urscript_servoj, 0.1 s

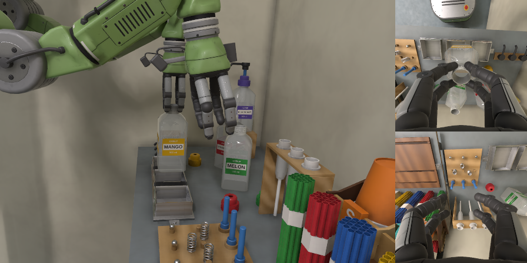R joints 12 -14 57 84 118 152 21, 491 -283 1026, 21 -2 -98, 11 99 0, 50, tips 18 -33 146, 18 33 146, -18 33 146, -18 -33 146. L joints -21 -3 51 70 104 165 31, 480 44 992, 0 1 -100, 9 100 1, 11, tips 20 13 145, 18 -14 145, -18 -14 145, -18 15 145. Torso joints 798. Base. Camera 314 -778 1156, 27 92 -27, 96 -27 5
servoj([0.2153, -0.2512, 0.9896, 1.4637, 2.0612, 2.6450, 0.3736]) # right
rq_move(154) # right
set_thumb([0.018, -0.033, 0.146]) # right
set_index([0.018, 0.033, 0.146]) # right
set_middle([-0.018, 0.033, 0.146]) # right
set_ring([-0.018, -0.033, 0.146]) # right
servoj([-0.3737, -0.0521, 0.8902, 1.2284, 1.8162, 2.8788, 0.5332]) # left
rq_move(234) # left
set_thumb([0.020, 0.013, 0.145]) # left
set_index([0.018, -0.014, 0.145]) # left
set_middle([-0.018, -0.014, 0.145]) # left
set_ring([-0.018, 0.015, 0.145]) # left
set_torso([0.798])
set_base([0.000, 0.000, 0.0000])

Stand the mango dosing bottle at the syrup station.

servoj([0.2146, -0.2507, 0.9888, 1.4641, 2.0617, 2.6445, 0.3746]) # right
set_thumb([0.018, -0.033, 0.147]) # right
servoj([-0.4201, -0.0661, 0.8907, 1.2390, 1.8220, 2.8821, 0.5803]) # left
rq_move(255) # left
set_thumb([0.018, 0.002, 0.141]) # left
set_index([0.019, 0.001, 0.139]) # left
set_middle([-0.017, 0.001, 0.139]) # left
set_ring([-0.018, -0.001, 0.138]) # left
set_base([0.000, 0.000, -0.0002])
